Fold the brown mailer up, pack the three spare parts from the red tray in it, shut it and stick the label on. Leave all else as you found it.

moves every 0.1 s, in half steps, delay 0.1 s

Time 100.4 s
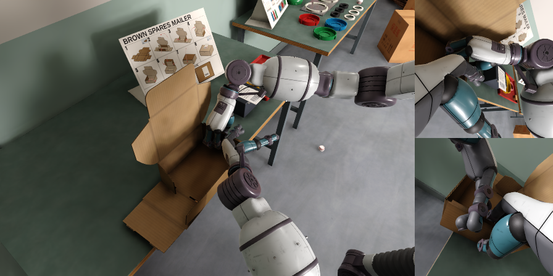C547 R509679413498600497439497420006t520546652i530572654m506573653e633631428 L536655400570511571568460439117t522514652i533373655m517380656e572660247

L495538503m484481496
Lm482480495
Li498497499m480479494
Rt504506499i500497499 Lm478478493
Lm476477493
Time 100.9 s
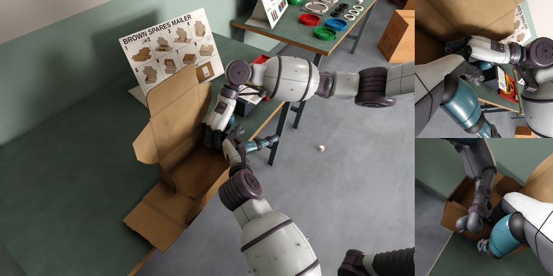C547 R509679413498600497439497420006t520546652i530571654m506573653e633631428 L537655400570511571569462438118t522514652i533372654m517378656e572660247

Lm475476492
Lm473476492
Lm471476491
Lm469475491
Lm468475490
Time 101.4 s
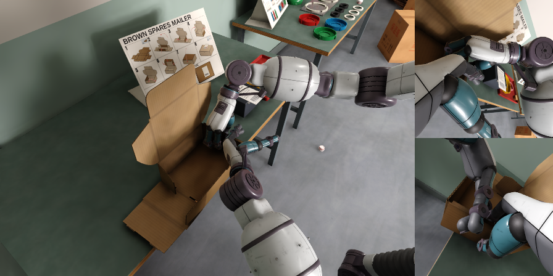C547 R510679413498600497440497420006t521546653i530572654m506573653e633631428 L537655400570512571569463438119t522514652i532370654m516375655e572661247

Li497500500m467475490
Lm467475489
Lm467475489
Li498501500
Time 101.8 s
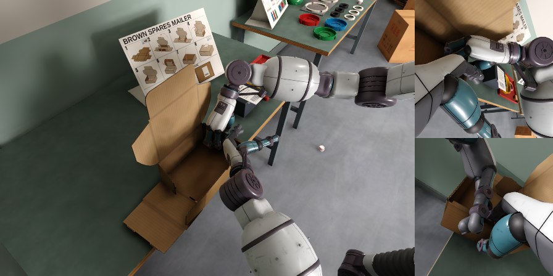C547 R509678413498600498440497420006t521546653i530572654m506573653e633631428 L537655400570512571569463438119t522514652i532369653m516373655e572661247

Rt504507498 Lm466475489
Li499501500
hold
hold
hold
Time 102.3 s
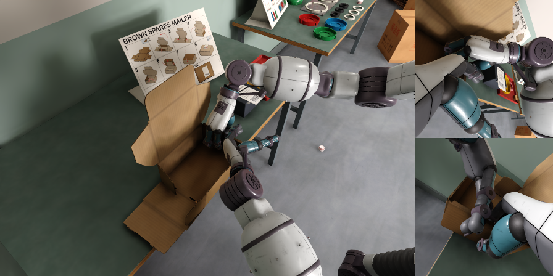C547 R509678413498600498440497420006t521546653i530572654m506573653e633631428 L537655400570512571569463438119t521514652i532370653m517369654e572661247

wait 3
Lm465479490
hold
Lm465480490
hold
Lm465481490
Li499501500
hold
Lm465481491
Li499502501
Lm465482491
Li499501501
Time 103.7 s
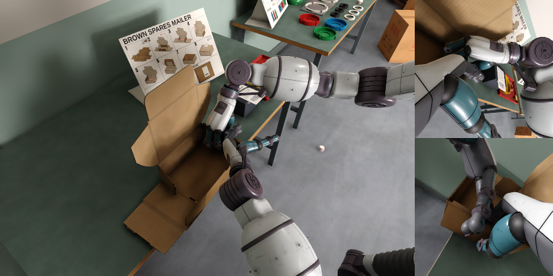C547 R509678413498600498440497420006t521546653i530572654m506573653e633631428 L537655400570512571569463438119t521514652i533370653m517369654e572661247

Li499500500
Lm465483491
L491528501
L491510501e496502511
L491494503m467484492
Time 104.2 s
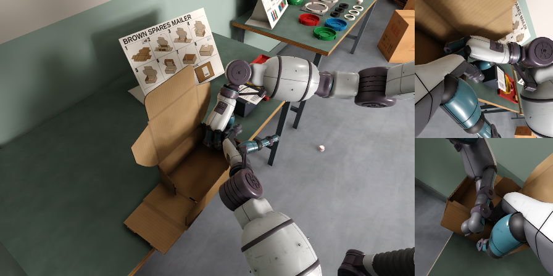C547 R509678413498600498440497420006t521546653i530572654m506573653e633631428 L537655400570512571569463438119t521514652i533370654m516369654e572661247

L493484502
L497472495i499500500m477491494
L507450485m481496495
L507448483m489501498
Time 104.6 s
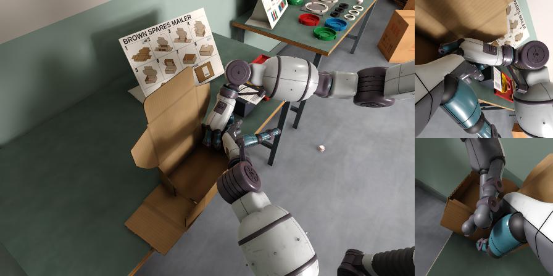C547 R509678413498600497440497420006t523547653i530573654m506574653e633631428 L537648401571510569566459438119t521514652i532370654m492357650e570661249

L507468490m502504501
Li499500500m515511506
Lm518512506
Lm515510505
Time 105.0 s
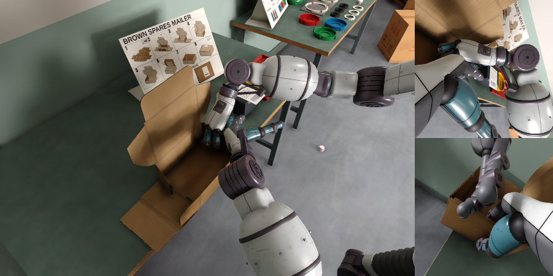C547 R509678413498600497440497420006t523547653i530573654m506573653e633631429 L538641399571508570565454439119t521514651i531370654m488360650e570660248

Lm509505502
hold
Rt500505499i499495499 L503506499
L503508499
